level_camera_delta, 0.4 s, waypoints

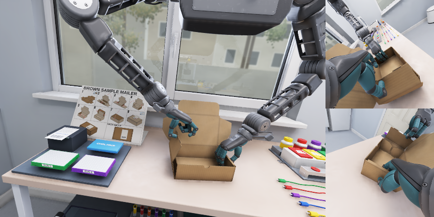R 326 382 548, 2 99 -11, -100 1 -4, 4, tips 20 57 112, 25 75 125, 3 76 131, -14 76 123. L 110 278 560, 14 99 1, -99 14 -7, 30, tips 16 -16 107, 16 -78 107, 6 -43 74, -10 -40 66. Base. Camera 1230, 2 27 96, 100 -9 0

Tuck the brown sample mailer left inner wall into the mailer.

R501505501500501498496t503520485i498485497m500492499r500494499 L511500501500500500499t500499500i501500500m500500499r500500499 B500500500
